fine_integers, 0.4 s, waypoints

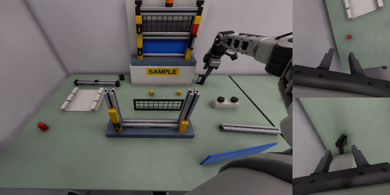R 531 -598 107, 21 -15 -97, -81 53 -26, 54. L 486 340 245, 41 0 -91, -73 -60 -33, 41. Base. Head -22 45. Camera 115 -31 479, 65 -27 -71, -38 -92 0
53131,-59841,10703,-14303,26394,-3511,5404,48612,34030,24496,-25958,13008,-5503,4087,0,0,0,-3908,7841

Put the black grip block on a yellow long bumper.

54261,-60639,5484,-14404,26323,-3508,5404,48645,33996,24514,-25949,13011,-5504,4087,-1,-4,-3,-3906,7841
